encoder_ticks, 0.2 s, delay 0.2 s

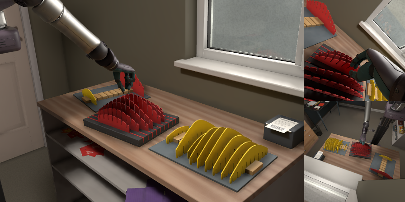R joints 84 84 48 100 37 -8 -122, 485 -262 179, 11 0 -99, 99 8 11, 10, tips 15 34 124, 23 59 125, 7 60 125, -10 41 63, -21 39 58. Torso joints 932. Base. Camera -291 -1329 632, 61 70 -37, 75 -67 -4
3004,2999,2599,3183,2473,1959,664,10,15,34,124,23,59,125,7,60,125,-10,41,63,-21,39,58,932,0,0,2048

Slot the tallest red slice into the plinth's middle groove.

2909,3079,2722,3208,2442,1748,736,10,15,35,124,23,59,125,7,60,124,-10,40,66,-21,39,59,930,0,0,2048
